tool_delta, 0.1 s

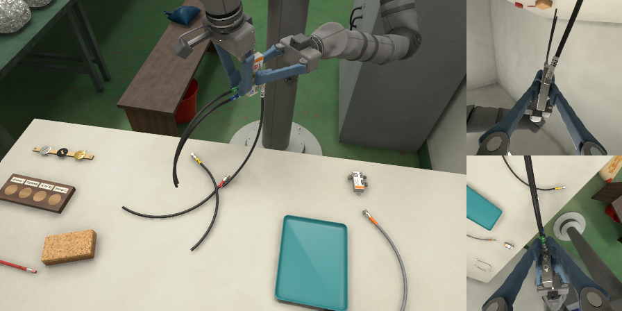R -1 475 570, 13 98 12, -65 0 76, 10. L 32 467 598, -76 -13 -64, 64 3 -77, 16. Camera 753, -3 78 62, 100 4 0

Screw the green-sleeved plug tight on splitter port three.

R500500500500500500490 L501496499501500536484
